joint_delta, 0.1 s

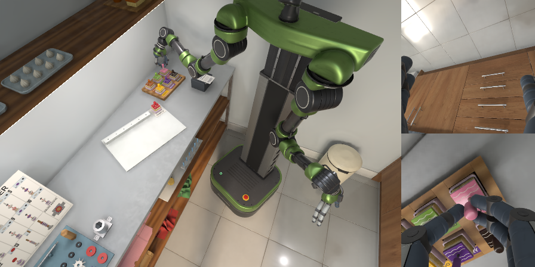R joints 94 36 73 38 -98 105, 105 -830 102, -4 -5 -100, -98 18 3, 6, tips 0 -12 146, 12 12 147, -12 11 147. L joints 61 -18 138 -39 -108 -76, 174 520 95, 21 37 -90, -97 16 -16, 126, tips 0 75 145, 12 -74 147, -12 -74 147. Torso joints 594. Base. Camera 773 397 1119, -37 -46 -81, -75 66 -3

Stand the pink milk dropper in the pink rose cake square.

R500499492499507493494t500504498i500496498m500496498 B500500500
